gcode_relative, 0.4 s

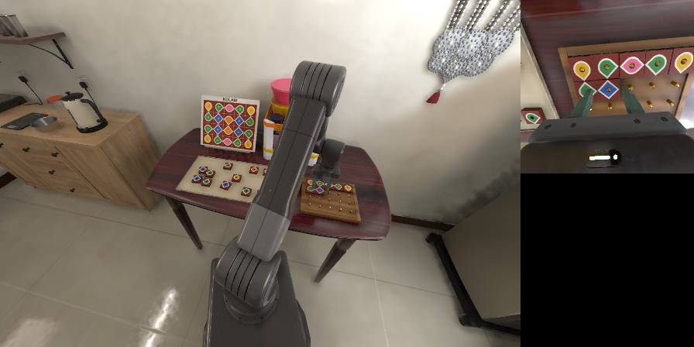R 453 -361 55, 0 0 -100, -32 -95 0, 54. Base. Camera -88 -12 733, 70 -8 -71, -11 -99 0

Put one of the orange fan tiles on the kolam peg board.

G91 G1 X37.0 Y58.2 Z20.7 A0.1 B0.0 C17.1 S54.1
